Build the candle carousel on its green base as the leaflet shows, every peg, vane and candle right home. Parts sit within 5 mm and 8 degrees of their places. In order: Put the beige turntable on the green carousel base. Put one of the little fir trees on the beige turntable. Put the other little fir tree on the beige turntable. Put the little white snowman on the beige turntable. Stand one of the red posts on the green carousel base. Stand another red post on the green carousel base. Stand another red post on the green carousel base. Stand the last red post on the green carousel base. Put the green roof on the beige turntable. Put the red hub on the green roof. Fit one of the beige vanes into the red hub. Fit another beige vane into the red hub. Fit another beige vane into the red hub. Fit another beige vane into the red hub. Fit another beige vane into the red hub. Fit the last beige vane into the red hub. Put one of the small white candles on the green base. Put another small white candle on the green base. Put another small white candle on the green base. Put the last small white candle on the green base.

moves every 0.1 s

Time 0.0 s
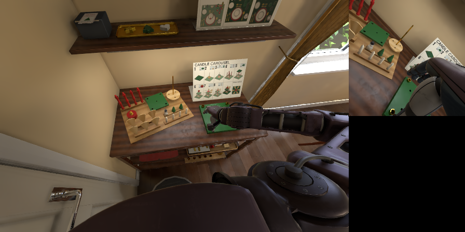C557 R543616322500600500479500598080t513490603i518589604m503590605r489590602l476588586e610558277

R499500500
hold
Ri501500500r500491501l500498501
Rm501500500r500464495l502480506
Ri502500500m502500500r502446473l505455497
Rr502457456l506449473
Rl503468461
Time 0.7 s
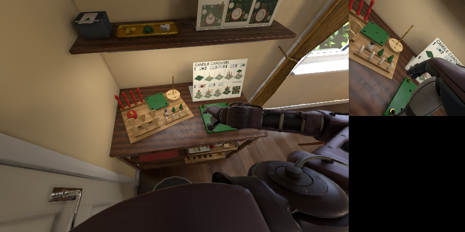C557 R543617322500600500479500598080t513490603i520589604m505590605r491536577l481543583e610558277

Rl502489471
Rl501499488
Rr500500496l501500495
Rr500500498l500500498 B500499503
Rr500500498l500500498 B501496512
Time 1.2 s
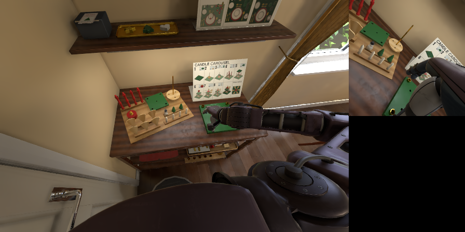C557 R543616322500600500479500598080t513489603i520589604m505590605r491533557l482532551e610558277

Rr500500499l500500499 B502493525
B503489537
B504485548
B505482558
B506481566
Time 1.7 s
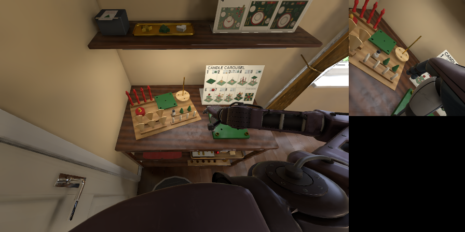C557 R543616322500600500479500598080t513489603i520589604m505590605r491533556l482532551e611558277

B506479573
B507477577
B507476579
B507477579
B507477577
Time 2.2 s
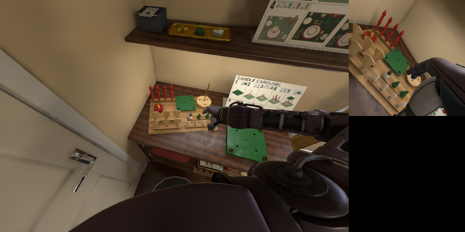C557 R543617322500600500479500598080t513489603i520589604m505590605r491533556l482532551e610558277

B507478573
B506480567
B505483561
B504485551
B503488539
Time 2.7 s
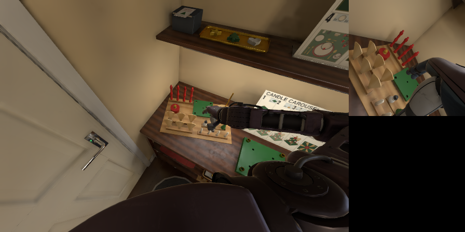C557 R542617322500600500479500598080t513489603i520589604m505590605r491533556l482532551e610558277

B502491528
B501496515
hold
hold
hold
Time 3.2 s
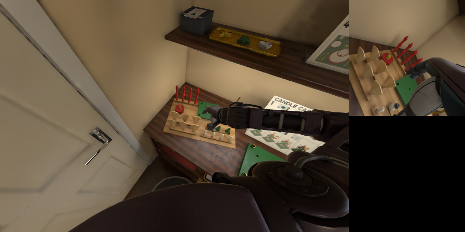C557 R542616322500600500479500598080t513489603i520589604m505590605r491533556l482532551e610558277

hold
R500500500
hold
hold
R500497508t500505501i500493501m500494500
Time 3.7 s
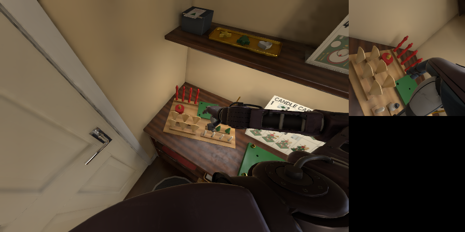C557 R543616322500600500479500598080t513489603i520589604m505590605r491533556l482532551e610558277

R503495518t500512501i500485501m500488500
R508499533t500512501m500488500
R514506544t500512500i500489500m500488500
R521512552t500512500i500489500m500488500
R527515554501501499500t500512500i500488500m500488500
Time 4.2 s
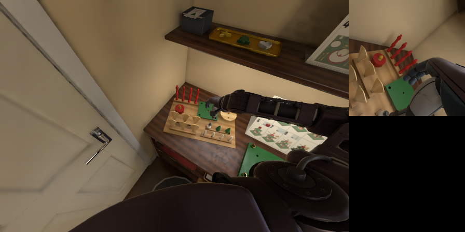C557 R548618339500600499479501598052t513506605i520570606m505572605r491533556l482532551e609559280

R532516552506504497500t500512500i500488500m500488500
R536516548512508494500t500511500i500495500m500489500
R541516544515513491500t500505500i500495500m500495500
R545515540515516491500t500503500m500496500
R549513536514519493500t500502499m500498499r500501499
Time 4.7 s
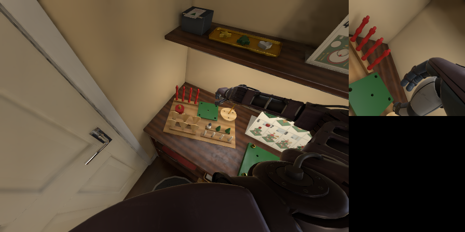C557 R568626363511598515494486599027t513519605i520558606m505559605r491533556l482532551e606564283

R553512532511520495500t501513497i499493498m500492498r500500498l500501498
R557510527505523499500t500504499i500498499m500498499r500500499l500501499e493506509
R557508522499524504500t500499501i500501500m500502501
R550504515495522508500m500504501r500500501
R539503508493518509500
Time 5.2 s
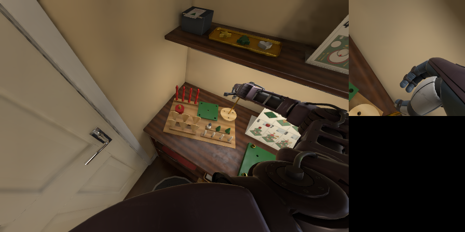C557 R595631375515598514530482594021t513523604i520556605m505557605r491533555l482533550e602567287

R528501504493515509500
R519501502493512509500t500499500i500501500
R512500501493509508500
R506500500494506506500
R502499500497503504500
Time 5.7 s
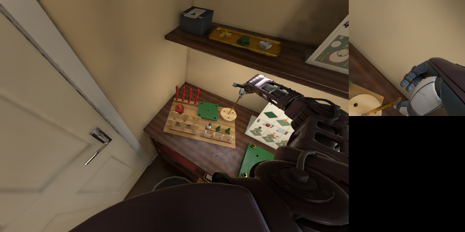C557 R604632376501600500549499587024t513521605i520558605m505558605r492533556l482533550e600567291

hold
R499499499
hold
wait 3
R498499498
hold
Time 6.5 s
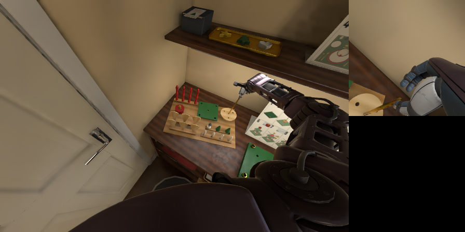C557 R604632376500600499549501587024t513521605i520558605m505558605r492533556l482533550e600567291

hold
hold
R499505496
R499512494
R499521495501501499500
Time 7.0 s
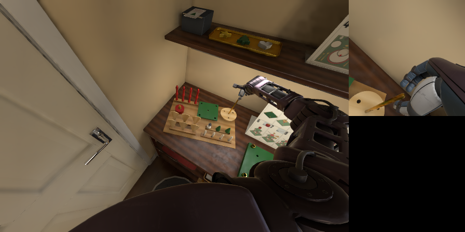C557 R604635375500600500550500587024t513521605i520558605m505558605r492533556l482533550e600568291

R499526498t500505500i500496500m500495500
R499525499500500500500
R499519499t500505500i500496500m500495500
R499510499t500505500i500496500m500495500
Rt500505500i500496500m500495500
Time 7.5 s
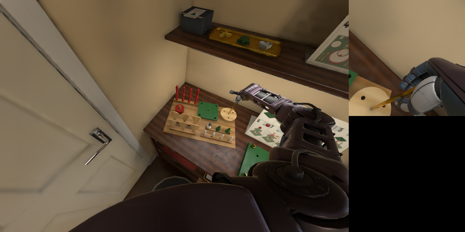C557 R604645375500600500550500587011t513528605i520552605m505551605r492533556l482533550e597573292

Rt500505500i500496500m500495500
Rt500505500i500495500m500495500
R500499499t500505500i500495500m500495500
Rt500505500i500495500m500495500
Rt500502499i500498500m500499500
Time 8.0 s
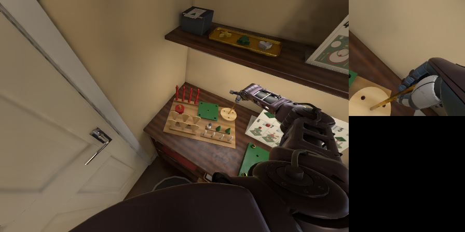C557 R604645375500600500550500587001t513532605i520547606m505544606r492533556l482533550e597573292

Rt500506498i499498499m500499499r500501499
Rm500500499r500500498l501500498
R499499499t500507498i499496499m500498499r500500497
R499493499
R499486499
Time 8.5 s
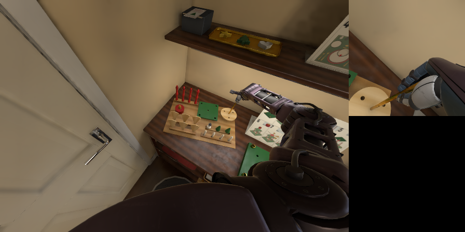C557 R604643374500600500550500587000t512533605i520548606m505543605r492534553l482533548e597573292

R499478500
R497475497r500501499l500500499
R492480488
R486490479
R485497477
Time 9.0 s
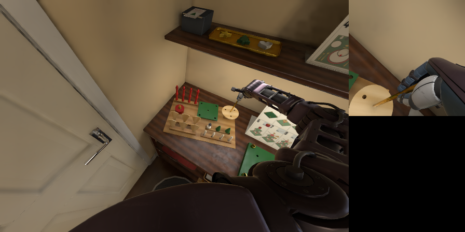C557 R601635370500600500550500587000t512533605i520547606m505543605r492534552l482533547e602568287

R488499482
R493500490
R497499496
Rt502505499i499495498m500499500r500500499
R499499499
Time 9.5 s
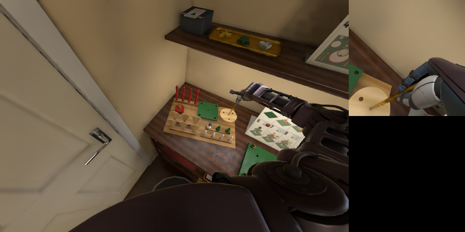C557 R599636366500600500550500587000t513533605i520547606m505543605r492534552l482533547e604566285

hold
R498499499
R498499500 B500500499
R497499501 B500501498
R496499502500499500500 B500501496
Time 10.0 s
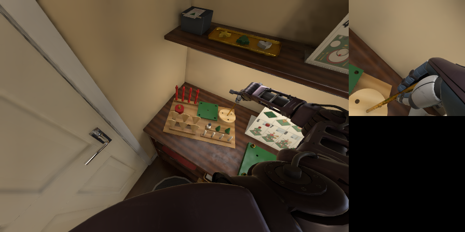C557 R598636367500600500550500587000t513533605i520547606m505543605r492534551l482533547e604567285

R495498502 B501501495
R494498503 B501501494
R493499504500498500500 B501502493
R492499505 B501502492
R491498505501498499500 B501503490
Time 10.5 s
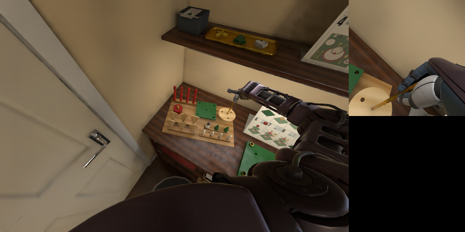C557 R595636369500600500547500588000t513533605i520547606m505543605r492534551l482533547e602568287

R490498506501498499500 B501503489
R489499506500497500500 B501503488
R489499506500497500500 B501503487
R488499507500497500500 B501503486
R487499508500497500500e493500510 B502504485
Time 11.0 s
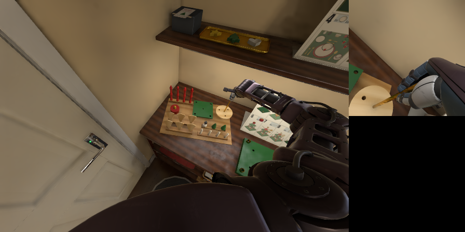C557 R590636373500600500543500590000t513533605i520547606m505543605r492534551l482533547e600569290

R485499508500497500500 B502504484
R484498509500496500500 B502504483
R483498509500496500500 B502504482
R483498509501496500500 B502505482
R483499509501496500500 B502505481
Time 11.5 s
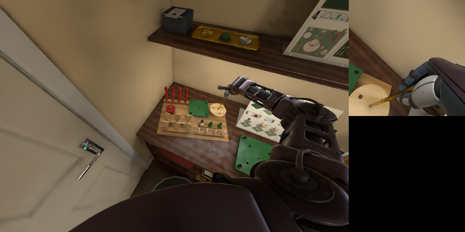C557 R582636378500600500537500593000t513533605i520547606m505543605r492534551l482533547e596570295

R481499509500496500500 B502505479
R480499509500496500500 B502505479
R480499510500495500500 B502506478
R478498510501495500500 B502506478
R478498510500495500500 B503506477
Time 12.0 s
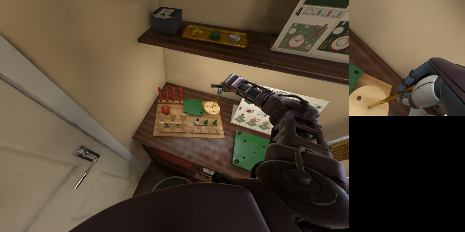C557 R573636383500600500530500595000t513533605i520547606m505543605r492534551l482533547e590573299

R477498509500495500500 B503506476
R477499509500495500500 B503506475
R476499509501495500500 B502506475
R476499508501495500500 B502506476
R475498508500494500500 B503506475
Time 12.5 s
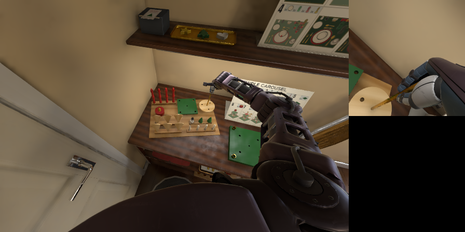C557 R562636388500600500521500598000t513533605i520547606m505543605r492534551l482533547e583575304

R475498508500494500500 B503506474
R475499508500495500500 B503507474
R474499507500495500500 B503507474
R473498506501495500500 B503507474
R473498506501494500500 B502506474
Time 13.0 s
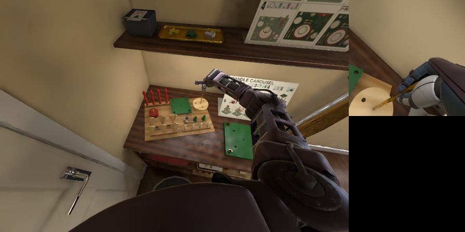C557 R550636392500600500512500599000t513533605i520547606m505543605r492534551l482533547e576576309

R474499505500494500500 B502506474
R474498505500494500500 B503506475
R474499505500495500500 B503507475
R474499505501495499500 B503506475
R474498503501495499500 B503506474
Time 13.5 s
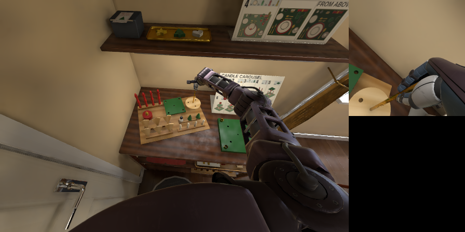C557 R537636395501600500502500600000t513533605i520547606m505543605r492534551l482533547e567577313

R475498502500495500500e485497507 B503506475
R475499502500495500500 B502506476
R475498502500495500500 B502506476
R475498501500495500500 B503506476
R476498501500495500500t502506498 B503506477
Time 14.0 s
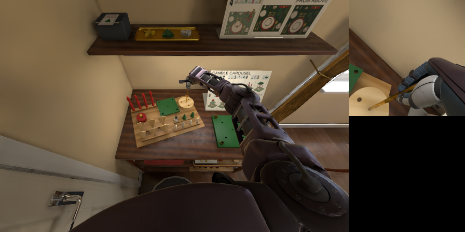C557 R525635397500600500494500600000t513533605i520547606m505543605r492534551l482533547e559576316

R477499501500495500500 B502506478
R478499501501495500500 B502505479
R478498499501496500500 B502505479
R479498499500496500500 B502505480
R480498499500496500500 B502505481
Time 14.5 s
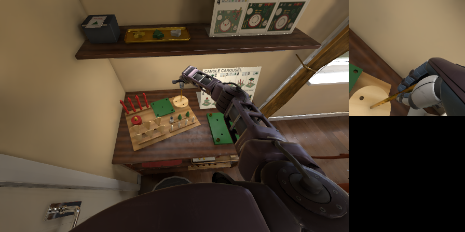C557 R515636398500600500486500599000t513534605i520547606m505543605r492534551l482533547e551576317

R479498499500496500500 B502505482
R481499499500496500500 B502504482
R482499498500497500500 B502504483
R484499498501497500500 B502504484
R486499498501497500500 B501504486
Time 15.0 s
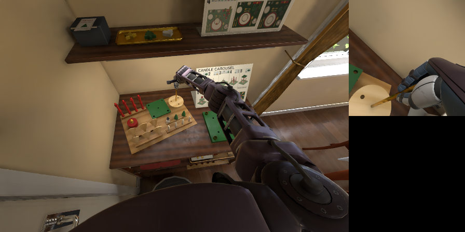C557 R506636398500600500480500598000t513534605i520547606m505543605r492534551l482533547e545576318

R486498498500497500500 B501503487
R486498498500497500500 B501503488
R488498498500498500500 B502503488
R488499498500498500500 B501503489
R490499498500498500500 B501502491
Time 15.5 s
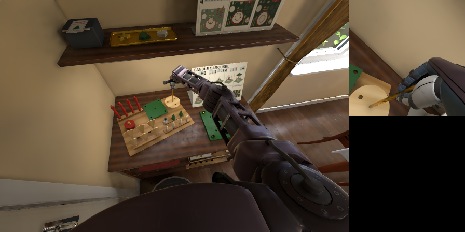C557 R500636397500600500476500597000t513534605i520547606m505543605r492534551l482533547e540576318

R491499498 B501502493
R493498498500498500500 B501502493
R494498498 B500501494
R495498498 B500501496
R496498498 B500501497
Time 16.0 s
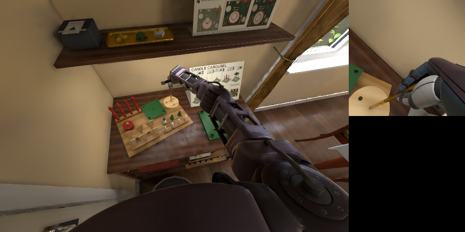C557 R497635397500600500474500597000t513534605i520547606m505543605r492534551l482533547e537576318

hold
hold
R499499498
hold
hold
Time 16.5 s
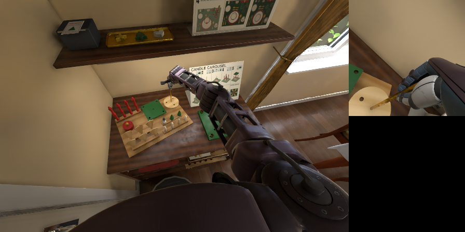C557 R497636397500600500474500597000t513534605i520547606m505543605r492534551l482533547e537576318

hold
R500498498
R501497499500501500500
R503496499500503501500
R506494498500505501500
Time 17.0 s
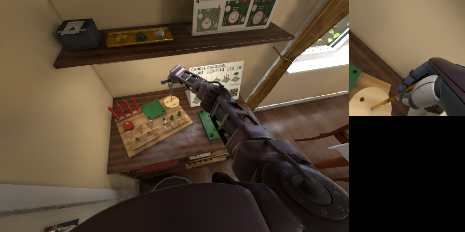C557 R498635397499600500476500597000t513534605i520547606m505543605r492534551l482533547e538576318

R511491497499507501500
R516489496499510501500
R522487495499513502500
R527486494499516502500
R532485492499518502500
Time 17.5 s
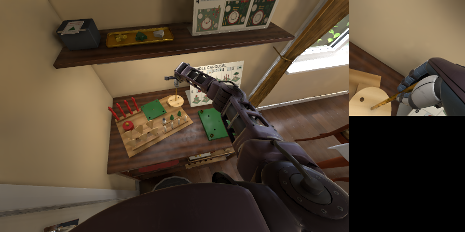C557 R508629395496600499497501600000t513534605i520547606m505543605r492534551l482533547e549575318

R534485490499520502500
R537486488499522501500
R538487487499522501500
R538488486499522500500t500505498
R538490485499522500500e525494494
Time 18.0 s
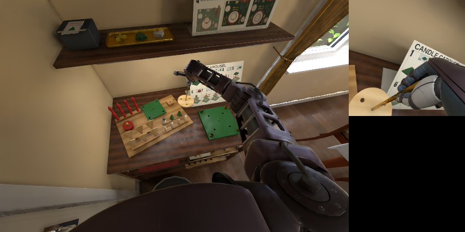C557 R525624390494600499530502595000t513534605i520547606m505543605r492534551l482533547e564575315

R537491484499523499500e524489495
R537492483499523499500e524484496
R536494483499522499500e522480497
R536495483499522499500e521472498
R535496482499522499500e518465500
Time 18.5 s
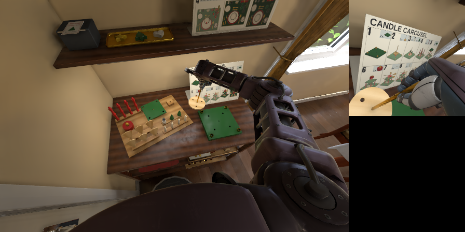C557 R545621382495600501567503575000t513533605i520547606m505543605r492534551l482533547e575567313

R535497481498522499500e515464500
R535498481498523499500e511467500
R536499481499523499500e509472499
R535501481499523498500e507478498
R534503481499522498500e505481498
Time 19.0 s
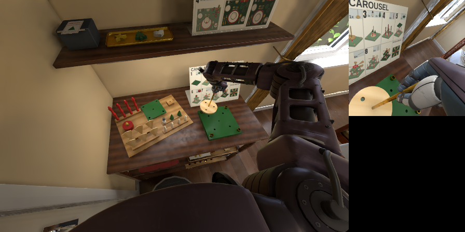C557 R563621373497600501590502544000t513533605i520547606m505543605r492534551l482533547e581551312

R533507481499521498500e505489498
R532509482499520499500e505494498
R530514482499518499500e504497498
R527515484499516499500e502499499
R523518485499512498500
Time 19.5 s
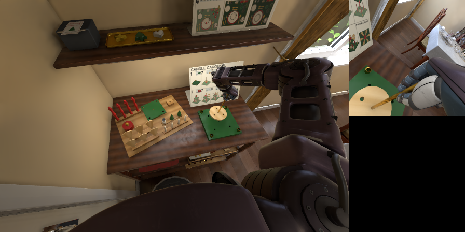C557 R578628365499600500599501513000t513533605i520547606m505543605r492534551l482533547e583548311

R519519487499509499500
R514518490500506499500
R510516493500504499500
R506512495
R503508497500501500500
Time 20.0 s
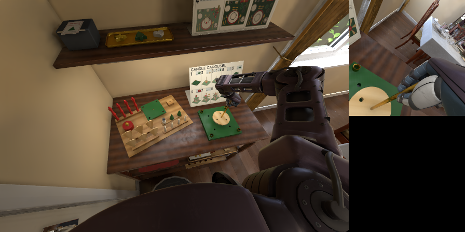C557 R584636361500600500600500505000t513533605i520547606m505543605r492534551l482533547e584553310

R501505497
R500502498
hold
hold
hold
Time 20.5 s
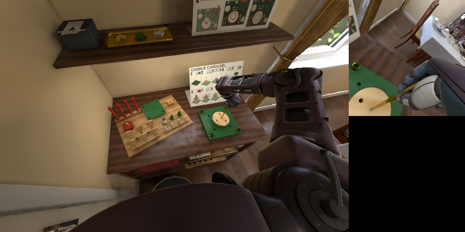C557 R585638361500600500600500505000t513533605i520547606m505543605r492534551l482533547e584554310

R499499499
hold
R499499500
hold
R500499500
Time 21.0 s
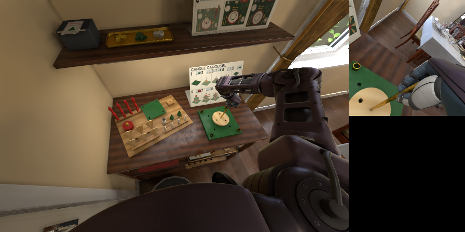C557 R585638361500600500600500505000t513533605i520547606m505543605r492534551l482533547e584554310

hold
hold
R499499500
hold
hold
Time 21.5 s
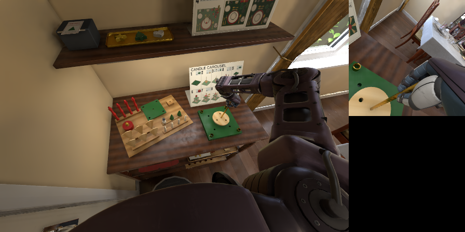C557 R585638362500600500600500505000t513533605i520547606m505543605r492534551l482533547e583554310

R500499499
hold
hold
hold
hold
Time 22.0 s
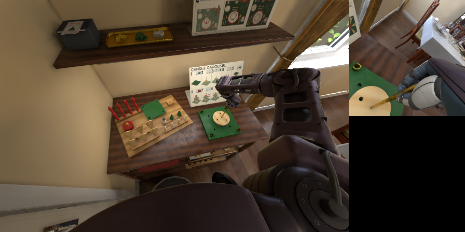C557 R585638362500600500600500505000t513533605i520547606m505543605r492534551l482533547e583554310

hold
R499499498
hold
R499498497
hold
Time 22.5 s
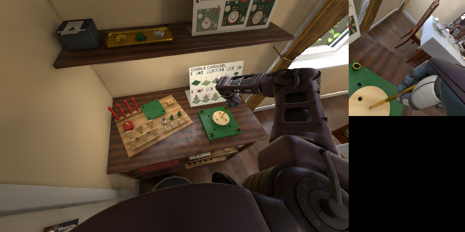C557 R585638361500600500600500505000t513533605i520547606m505543605r492534551l482533547e584554310

hold
R499499498
hold
R499499498
hold
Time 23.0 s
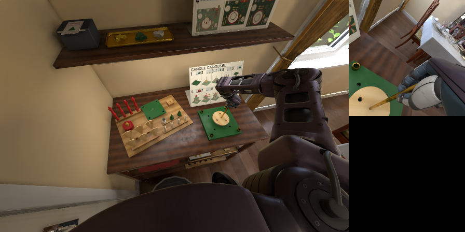C557 R585638361500600500600500505000t513533605i520547606m505543605r492534551l482533547e584554310

hold
hold
hold
R499499498
hold
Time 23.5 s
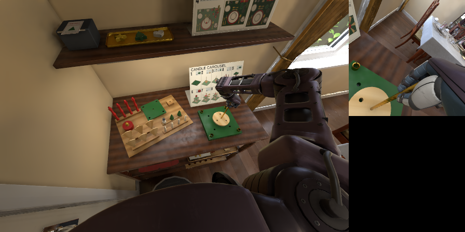C557 R585638361500600500600500505000t513533605i520547606m505543605r492534551l482533547e584554310

hold
R498499499
R498501499
R499502499
R499503499
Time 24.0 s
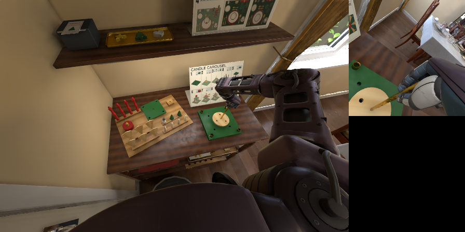C557 R585639361500600500600500505000t513533605i520547606m505543605r492534551l482533547e584555310

R499503499
R499504499
R499504499
hold
R499500498
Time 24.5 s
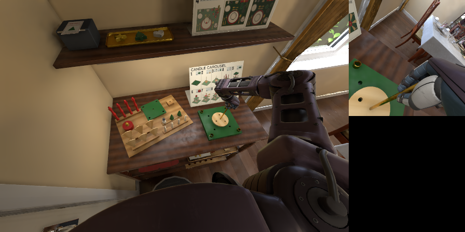C557 R585641361500600500600500505000t513533605i520547606m505543605r492534551l482533547e583556310

hold
hold
hold
R498502500
R497505500
R496507500
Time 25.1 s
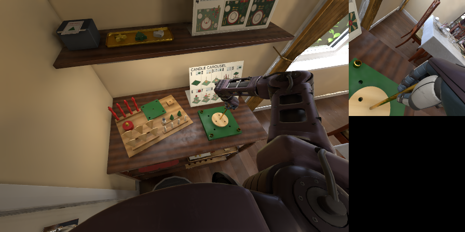C557 R584643361500600500600500505000t513533605i520547606m505543605r492534551l482533547e582557311

R497506500
hold
R498501499
hold
hold
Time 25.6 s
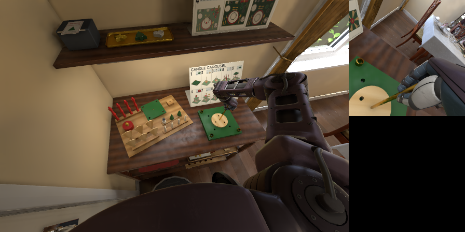C557 R584645361500600500600500505000t513533605i520547606m505543605r492534551l482533547e581559311

hold
Rt501503499i500498499
Rt500501500i500499500
Rt500498500i500502500m500502500
Rt500496500i500504500m500505500
Rt500489500i501510500m500513500r500500501l500500501
Rt500489500i499512499m500516500r500500502
Ri499507500m500510500r500499502
